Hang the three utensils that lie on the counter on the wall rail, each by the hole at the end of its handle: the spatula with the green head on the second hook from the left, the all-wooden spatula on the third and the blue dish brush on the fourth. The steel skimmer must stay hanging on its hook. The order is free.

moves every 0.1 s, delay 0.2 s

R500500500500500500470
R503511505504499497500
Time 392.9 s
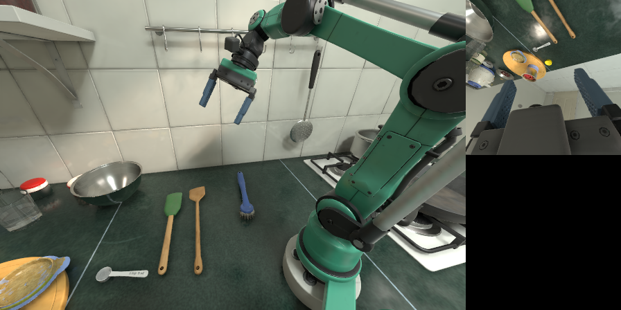C529 R491522335454585474587537467076

R508529512510498492500
R512545518515496487500
R515554522519494484500
R517557525522493484500
R517558526523493485500
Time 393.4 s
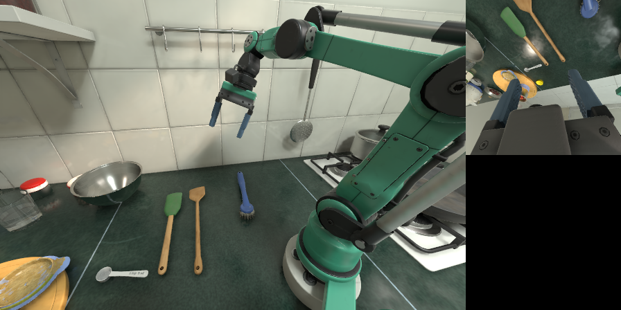C529 R495536341468594487593529477051

R517556525524492486500
R518557526526491486500
R516553523524492488500
R513549518520493491500
R510541512514496495500
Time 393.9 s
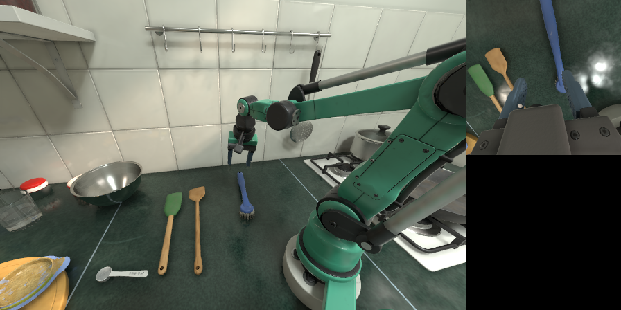C529 R504567355493596528600508500046

R506532505507498498500
R504521502
hold
hold
R500501500
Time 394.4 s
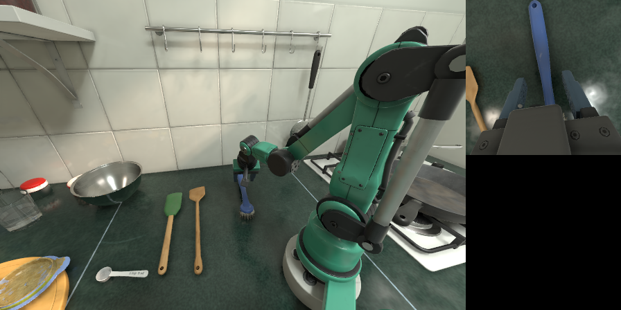C529 R508585359497590544600500506046

R499508502500501500500
R499516505500502500500
R500521506500502500500
R501524506500502500500
R501521504
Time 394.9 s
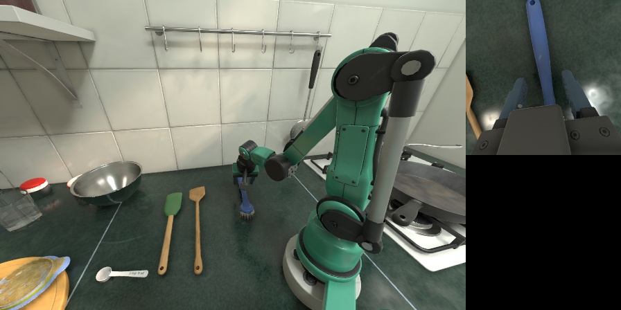C529 R508589361498590544600500504046

R500515502
R500508500
hold
R500500500
R500500500500500500460
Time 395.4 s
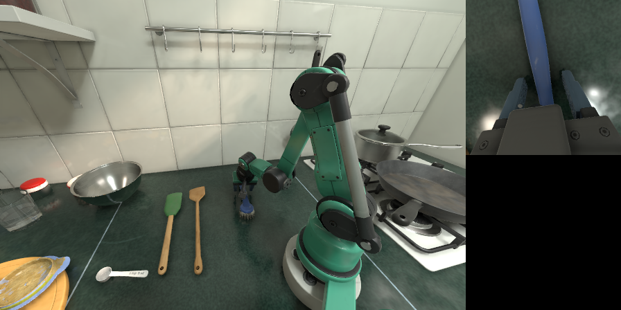C529 R508598362499590544600500503046

R500500500500500500460
R500500500500500500460
hold
R500500500500500500475
hold
hold
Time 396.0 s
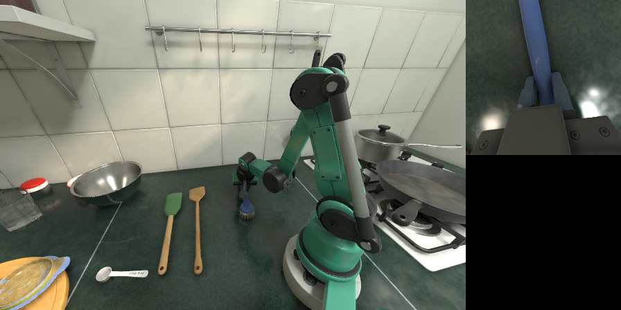C529 R508598362499590544600500503019

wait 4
R500491501
R500481502499500500500
R501471503498500499500
R503463503498499498500
R508457502498498498500
R512451502498498498500
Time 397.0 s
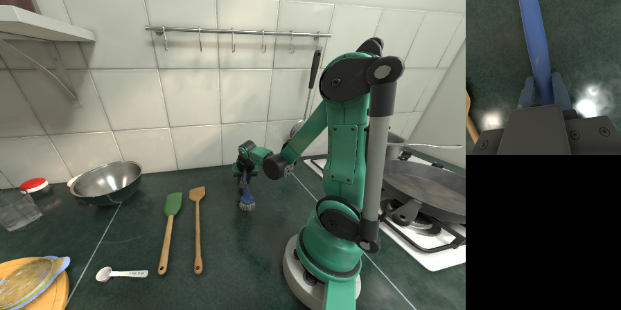C529 R509588363499591542600499503019

R513447502498497499500
R514444501499496501500
R515442500501496502500
R515441500503495502500
R515440500506495503500
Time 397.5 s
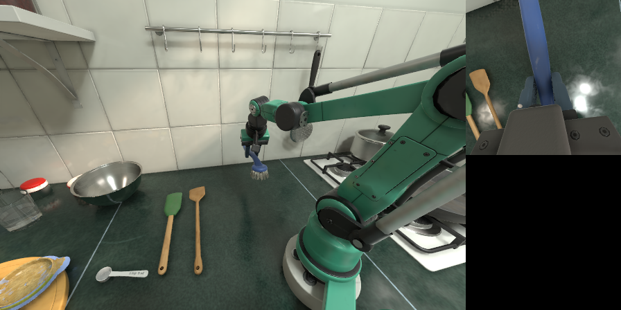C529 R515560364498592539600499509019

R516441499507496503500
R516441499509496503500
R515441500511497503500
R516440500514498503500
R516441500516498503500
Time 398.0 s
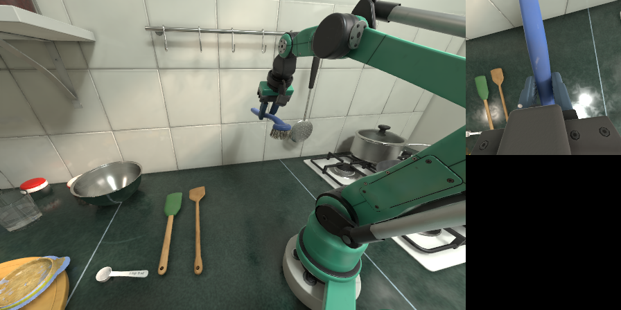C529 R524528363489586549599502517019

R514446503516499502500
R512452506515500501500
R506466510511500501500
R502477512507500500500
R500489509
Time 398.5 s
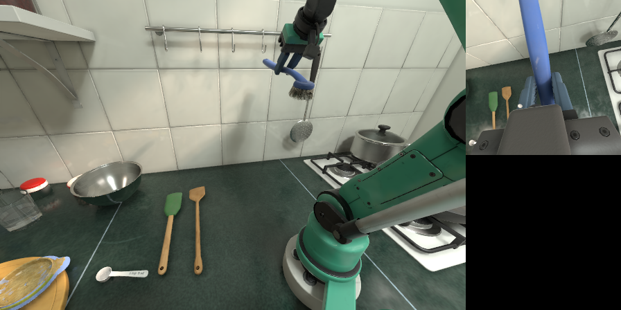C529 R531500363485570570598501520019

hold
hold
R500500500
R500499500
R500494501
R500489502
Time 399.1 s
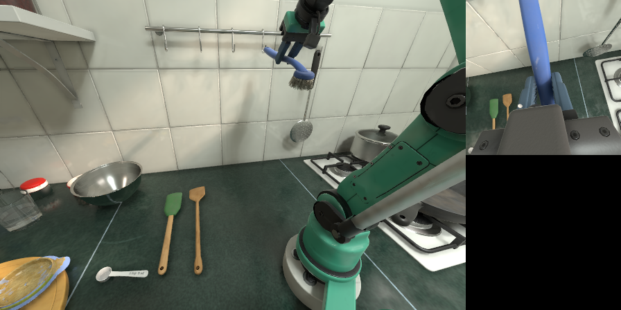C529 R531495366485567573598500520019

R500487504500501500500
R499487507
R498491510
R499496512
R500499510
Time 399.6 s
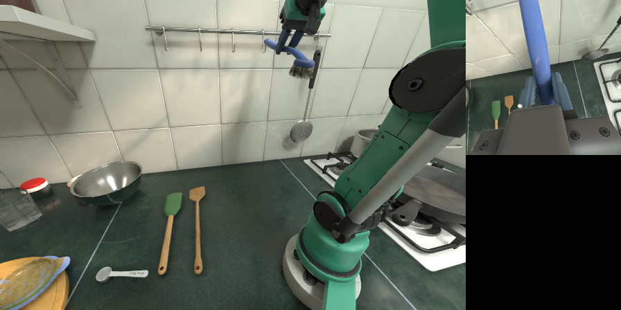C529 R531490369486567573598500519019

R499500506
R499501503499500500500
R500502501497500500500
R500503500497500500500
R500503500498500500500
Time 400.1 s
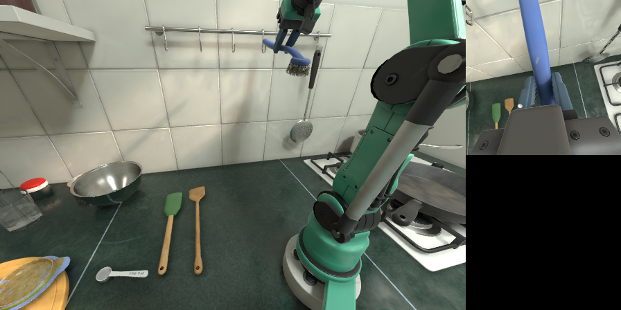C529 R530489373486568572598500519019

R500505500
R500509501503500500500
R499514503508500501500
R499517505512500503500
R499518506515500503500
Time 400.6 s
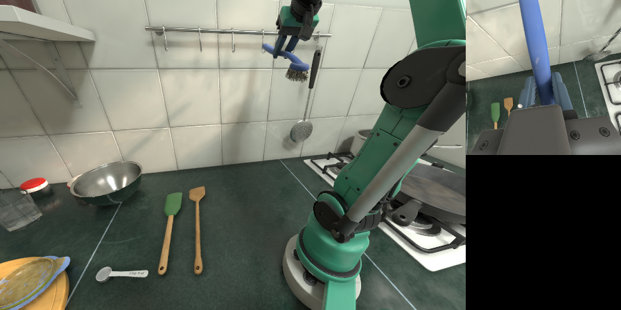C529 R530493373486567573598500519019

R499517507516500503500
R498517508517500504500
R498516509518500504500
R498514510517500503500
R497513511517500503500
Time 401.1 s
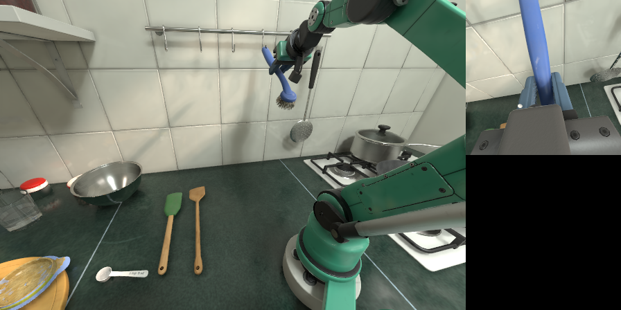C529 R530503377483542589598501519019

R497513513517500504500
R497512513517500504500
R497511514517500504500
R497510515517500503500
R497509516517500503500
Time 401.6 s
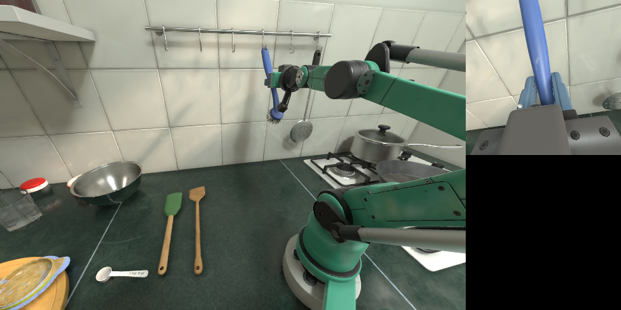C529 R528510384481510598598501519019

R497508516517500504500
R496507517516500504500
R496506517516500504500
R496505517516500503500
R496504517516500503500
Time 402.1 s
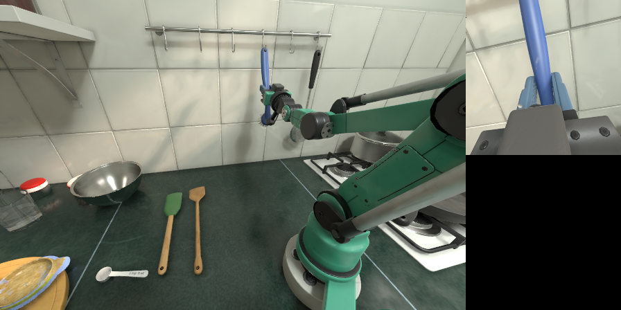C529 R526514393481477596598502519019

R497503516514500503500
R497503514511500503500
R498502508506500502500
hold
hold
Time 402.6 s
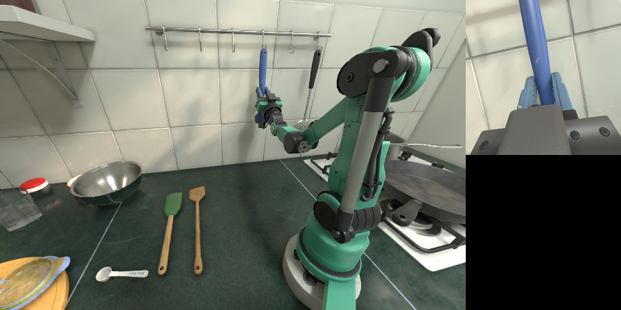C529 R524516401483452586598502520019

R500500500500500500527
hold
hold
hold
hold
hold
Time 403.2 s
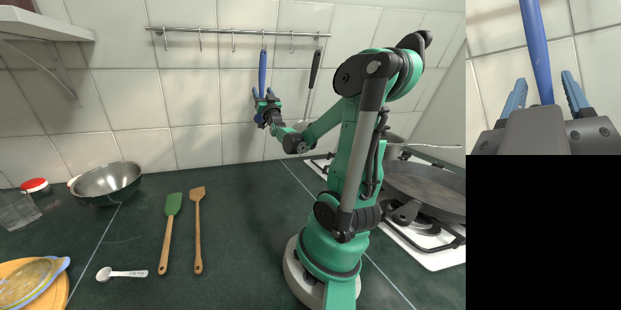C529 R524516401484452586598502520046

hold
hold
hold
R502504484499500499500
R501511468497499498500
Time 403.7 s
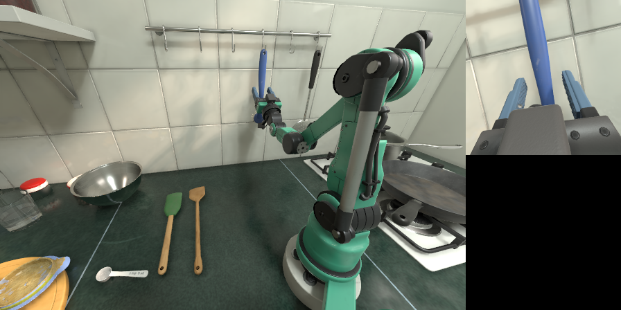C529 R524516401484452586598502520046

R486522466488494495500
R469532470477490490500
R459539475471488483500
R456544477468487478500
R459544477468486474500
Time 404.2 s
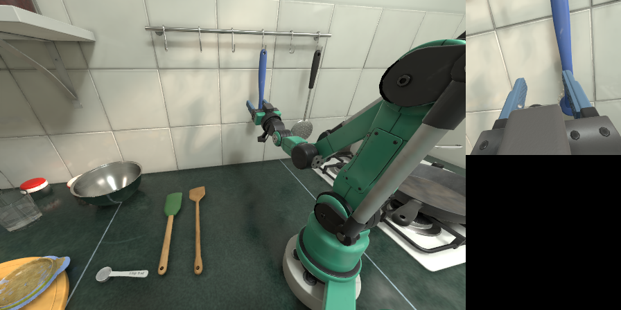C529 R516527386471476592595497530046

R464542476470485470500
R469536477474483468500
R472532477476480467500
R476527477480476468500
R479524477483472470500
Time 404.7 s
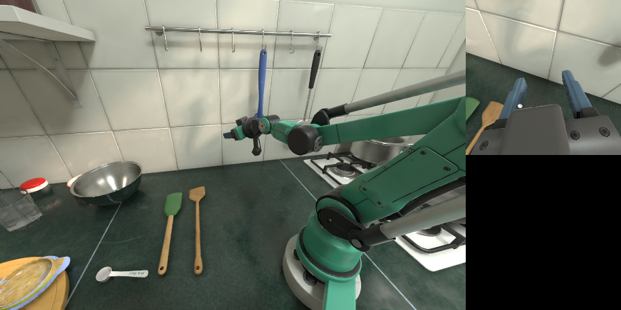C529 R497549374453546575575475562046

R481522476486469472500
R483519476488466474500
R485517477490463477500
R486516478491461480500
R487516478491460483500
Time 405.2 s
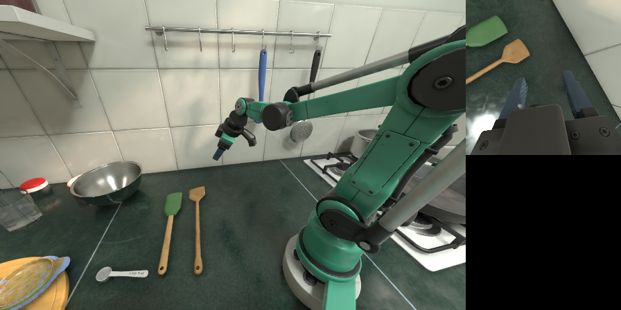C529 R486560362460586531513472595046

R488515479491459486500
R488514479491457489500
R489514479491457492500
R489513478490457495500
R489512478488457498500
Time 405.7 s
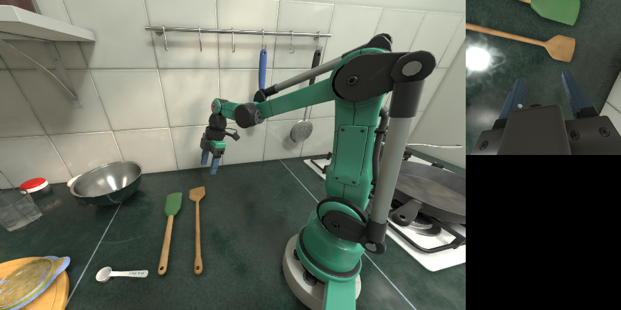C529 R479569350477597490437493577046

R490513478487458500500
R490516478486458501500
R492519480487463503500
R494523482488470504500
R496527485491479503500
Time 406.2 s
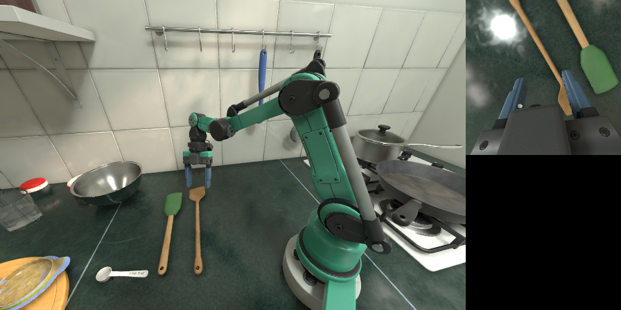C529 R473577338500591458401505509046

R499527488495488502500
R500516494498495501500
R500505499
R500501500
R500500500
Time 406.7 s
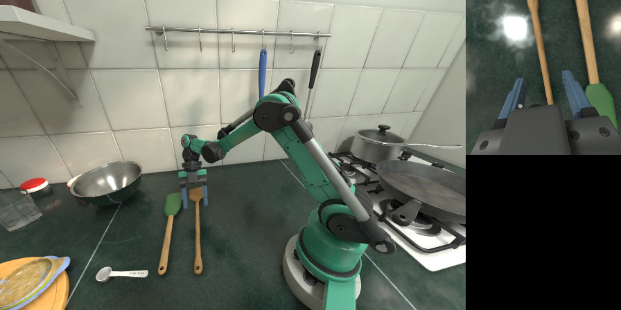C529 R472588332510586449402500481046

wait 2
R500508498
R500517496
R501522494
R501522494
R501519496
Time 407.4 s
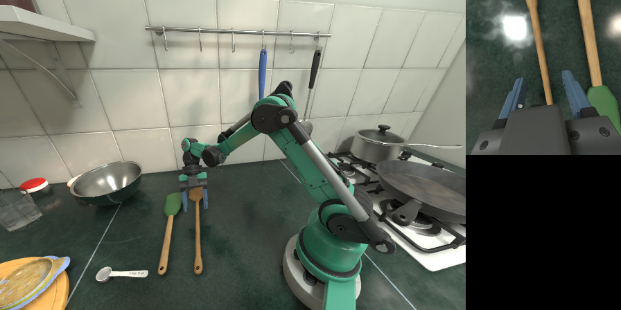C529 R472592331510586449402500481046

R501514497
R501507499
R500503500
hold
R500500500500500500460
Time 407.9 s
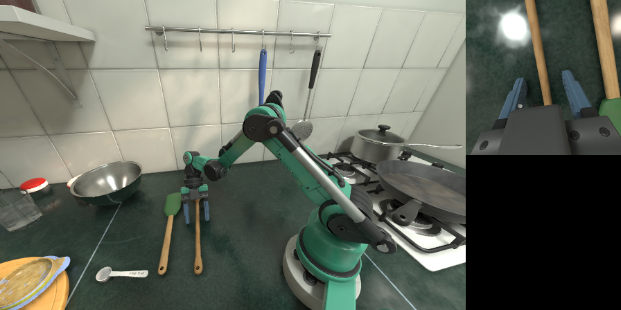C529 R472600329510586449402500481046

R500499500500500500460
R500499500500500500460
R500500500500500500466
hold
hold
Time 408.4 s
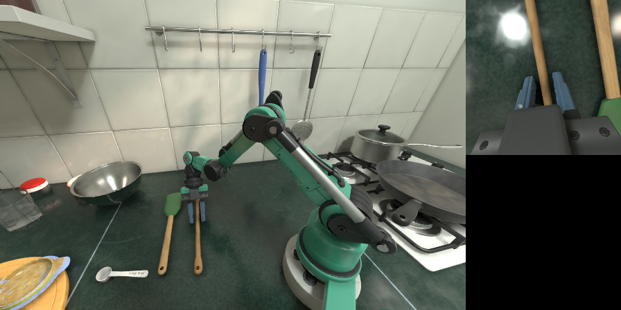C529 R472600329510586449402500481012

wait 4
R500489501500501499500
R502477503501504499500
R506465505503510497500
R511456508505517494500
R517452511506525492500
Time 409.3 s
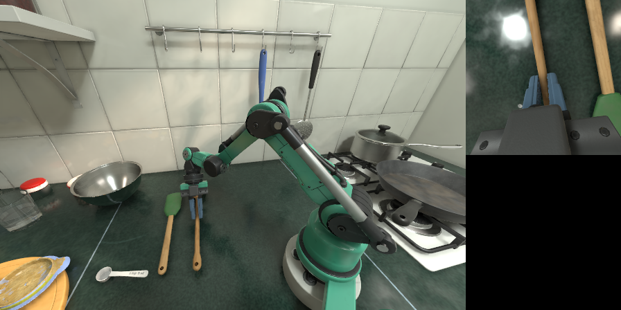C529 R473595330509586450401501484010

R521453513507531491500
R522454513508534491500
R521457513509536493500
R521459513509536495500
R521459512508536496500
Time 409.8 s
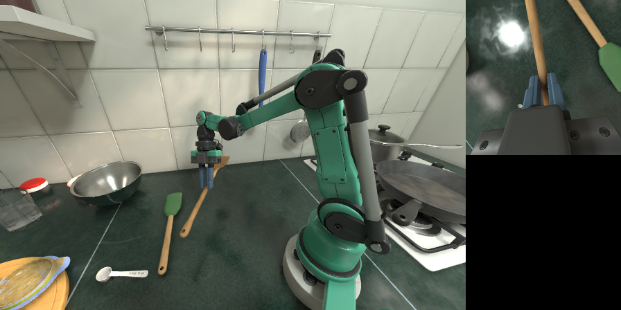C529 R482570335499591459406514532010

R520461512507536498500
R520462511507536500500
R520461511508536501500
R519463511508535503500
R519464511507535505500
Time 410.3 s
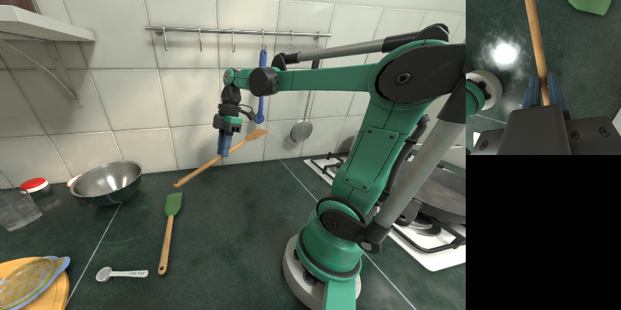C529 R493548342482596479449509586010

R520464511507535506500
R521464511507535507500
R520465511508535509500
R520465511509534511500
R521464511509533513500
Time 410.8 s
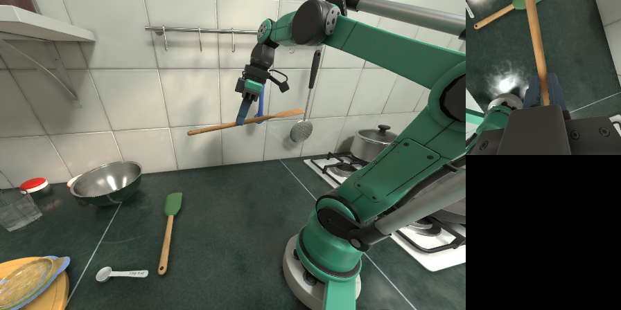C529 R504528348469595510513494599010

R521464511510531514500
R521464512511531515500
R519464512511528515500
R515466512509523513500
R508473513507516510500
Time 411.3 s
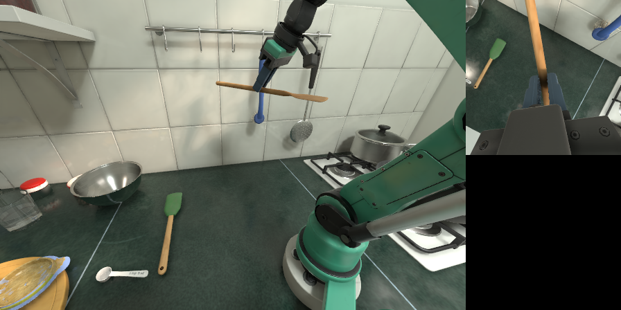C529 R516509354465581547570489571010

R502481513505509506500
R499490509502504503500
R499497503
R500500500500500500500
hold
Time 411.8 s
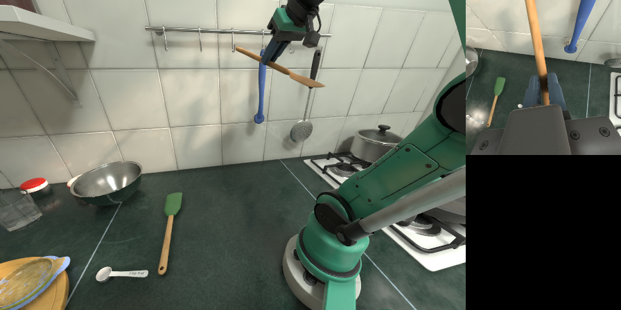C529 R520496360467569565587496549010

R500499500
R499495501
R499490502
R498488504
R496489506
R494492509
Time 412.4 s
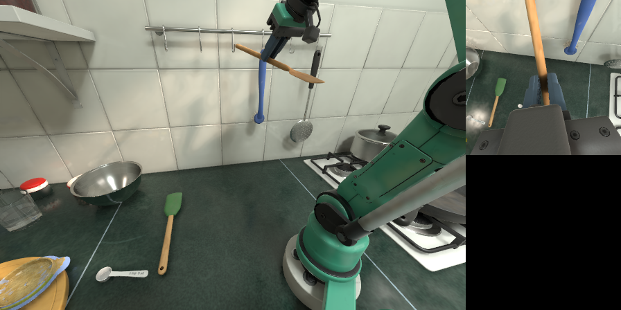C529 R519494360467569565587496549010

R494496510
R495499508
R496501505
R498501503499500500500
R500501501498500499500
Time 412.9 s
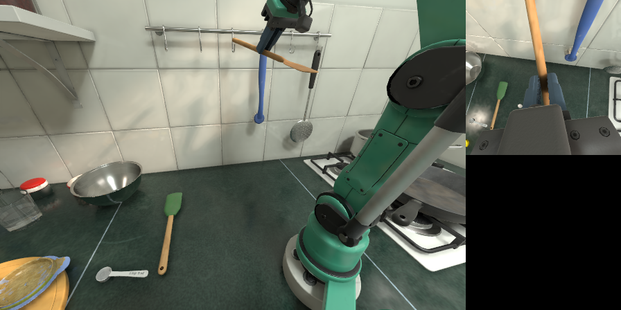C529 R517490365468569565587495549010

R501502500498499499500
R502504501498499499500
R502508502502499498500
R502512503506498498500
R501516505511498500500
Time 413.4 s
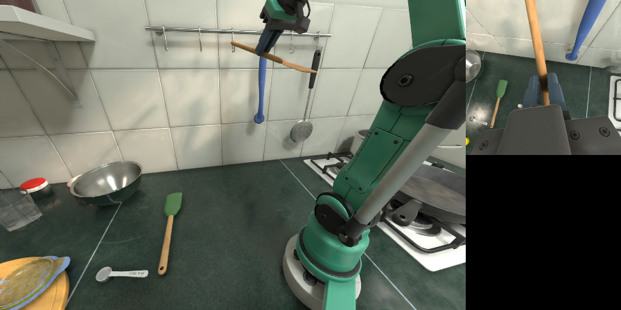C529 R517491366468571562587496550010

R500519506514499502500
R499520508517500503500
R498519509517500504500
R497519510517500505500
R496518511517501505500
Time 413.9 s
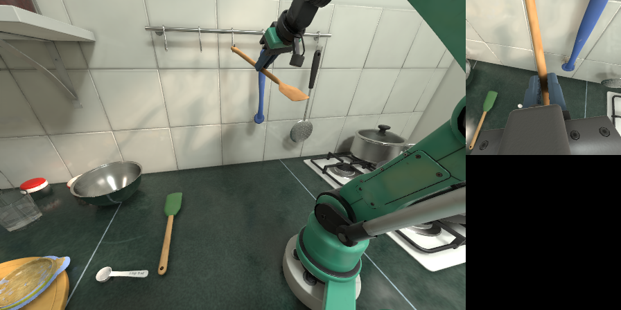C529 R517500369466556576586486549010

R495518512518501506500
R494517513518501507500
R494515514516502507500
R493514515516502507500
R491514516517501508500
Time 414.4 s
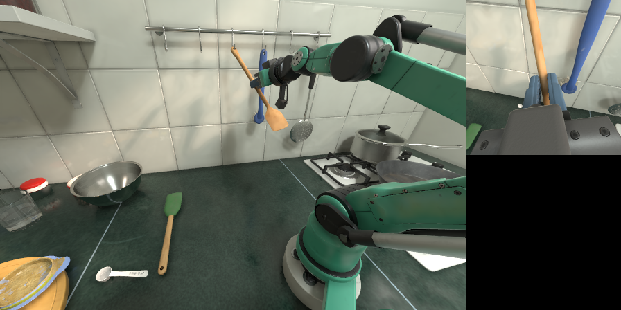C529 R514510375463524590588480542010

R490513516516501509500
R490512517515501509500
R489510516515502509500
R488508516514502511500
R487508516513502511500
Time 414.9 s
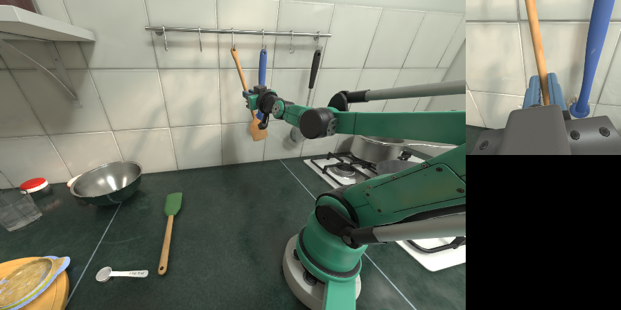C529 R510517384464490593592482534010

R487507517513501511500
R487505516512501511500
R488504514510501510500
R489503511508501508500
R494501507504501505500
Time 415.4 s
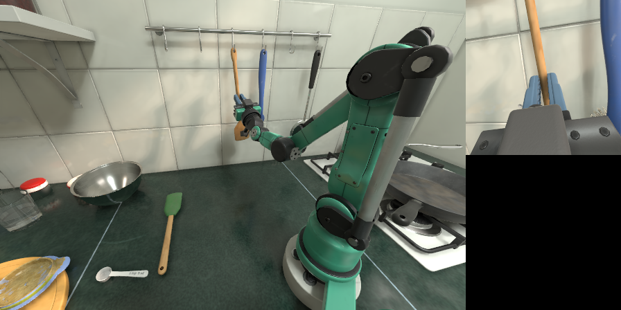C529 R503521393472460587596494527010

hold
R500500500
hold
R500500500500500500536
hold
hold
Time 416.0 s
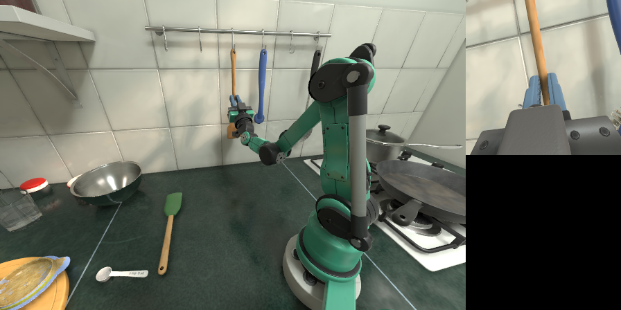C529 R500522396477452584597500526010

hold
hold
hold
hold
hold
hold
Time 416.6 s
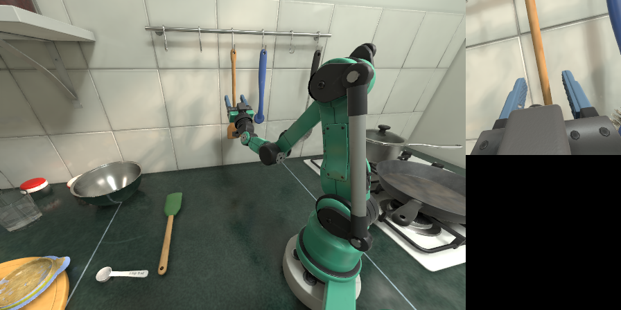C529 R500522396477452584597500526046

R503505484
R503511468498498498500
R490520464491491492500
R473529466483484485500
R462536469478480478500
